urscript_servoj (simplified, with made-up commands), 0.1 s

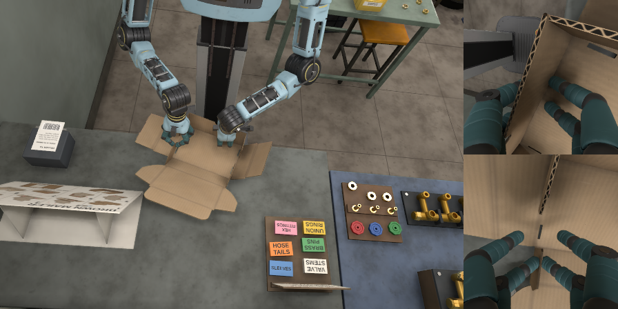R joints 7 17 -34 104 14 -95 -48, 401 -131 67, 11 -2 -99, 10 100 0, 40, tips 19 -28 131, 19 28 131, -19 6 128, -19 -8 128. L joints 25 12 -56 81 40 -95 -125, 339 37 25, -28 -3 -96, 96 7 -28, 14, tips 19 17 131, 19 -13 130, -19 -20 131, -19 13 130. Torso joints 855. Base. Camera 946 -26 1062, -45 8 -89, -5 99 12
right: servoj([0.1189, 0.3026, -0.5925, 1.8213, 0.2401, -1.6592, -0.8404])
right: rq_move(164)
right: set_thumb([0.019, -0.028, 0.131])
right: set_index([0.019, 0.028, 0.131])
right: set_middle([-0.019, 0.006, 0.128])
right: set_ring([-0.019, -0.008, 0.128])
left: servoj([0.4309, 0.2048, -0.9848, 1.4143, 0.7050, -1.6666, -2.1735])
left: rq_move(223)
left: set_thumb([0.019, 0.017, 0.131])
left: set_index([0.019, -0.013, 0.130])
left: set_middle([-0.019, -0.020, 0.131])
left: set_ring([-0.019, 0.013, 0.130])
set_torso([0.855])
set_base([0.000, 0.000, 0.0000])

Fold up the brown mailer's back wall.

right: servoj([0.1413, 0.2965, -0.5854, 1.7974, 0.2472, -1.6578, -0.8484])
right: set_middle([-0.019, -0.004, 0.124])
right: set_ring([-0.019, 0.003, 0.124])
left: servoj([0.4311, 0.2037, -0.9826, 1.4109, 0.7076, -1.6667, -2.1728])
left: rq_move(217)
left: set_thumb([0.019, 0.018, 0.131])
left: set_index([0.019, -0.016, 0.131])
left: set_middle([-0.019, -0.020, 0.130])
left: set_ring([-0.019, 0.014, 0.131])
set_base([0.000, 0.000, 0.0003])
